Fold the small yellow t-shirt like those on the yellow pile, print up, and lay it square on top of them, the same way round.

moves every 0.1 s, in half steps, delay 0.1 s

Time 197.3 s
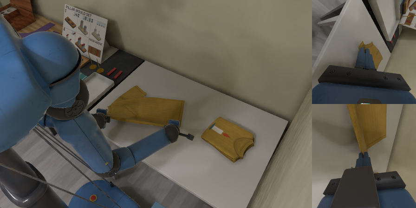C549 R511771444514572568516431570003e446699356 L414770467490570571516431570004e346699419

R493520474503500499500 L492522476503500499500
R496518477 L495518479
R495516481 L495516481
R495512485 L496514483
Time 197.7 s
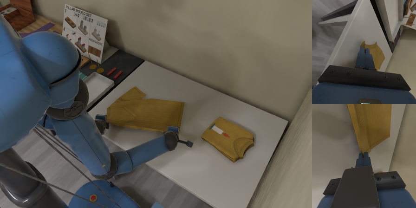C549 R509776438514571569516430569003e444699354 L413775461491568572516429569004e347699420

R497510486 L497510486
R499508491 L499506491
R500504496 L500504496
R499500497 L499502497
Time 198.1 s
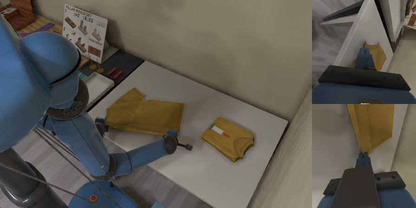C549 R509778436514571569516430569003e443699353 L412777458490569572516430569004e348699421

hold
R500500500
hold
R500498500500500500513 L500500500502500501512
L500498500
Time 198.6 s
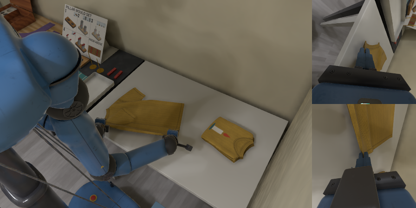C549 R509778435514571569516430569003e443699353 L412778458490569572516430569004e348699421

R500496500500500500521 L501496498500500500520
R500494500 L501494498
R499494497500500500513 L500494500500500500517
R499494497 L498494499
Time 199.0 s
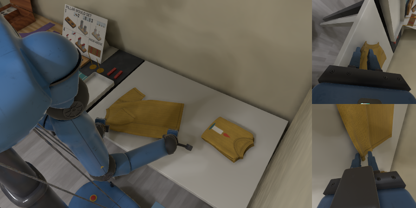C549 R509777435514571569516430569030e443699353 L412777458490568572516429569029e348699421

R500494500 L498494499
R500496500 L501496498
R499496497 L501496496
R498494493 L502492494
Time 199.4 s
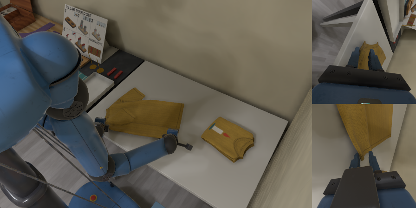C549 R508776435514571569516430569030e442699353 L412776457490568572517429569029e347699421

R499490491 L501490492
R498488489 L500490489
R496488488 L501488487
R496486488 L501486486
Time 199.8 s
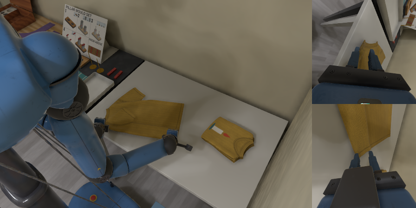C549 R508775433514571569516430569030e440699351 L412774456490568572517429569029e347699421

R497486486 L501486486
R497484486 L501486486
R499480487 L501482486
R497478486 L503478486
